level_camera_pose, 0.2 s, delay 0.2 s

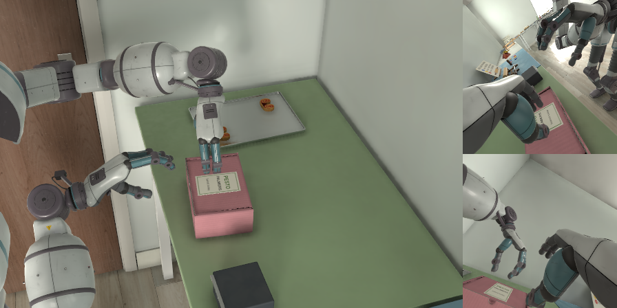R -176 948 1040, 81 48 33, 50 -87 3, 95, tips 21 0 153, 30 115 154, 6 115 154. L -55 1001 1168, 1 100 -1, -17 1 99, 44, tips 21 -26 153, 30 -90 155, 6 -90 154. Base. Camera 1154, 0 64 77, 100 -1 0
R456737510581548533550413503095t500500500i500500500m500500500 L486750542501600499483501599044t500500500i500500500m500500500 B500500500

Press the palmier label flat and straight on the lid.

L489740551501600499483501599066t500511500i500490500m500490500
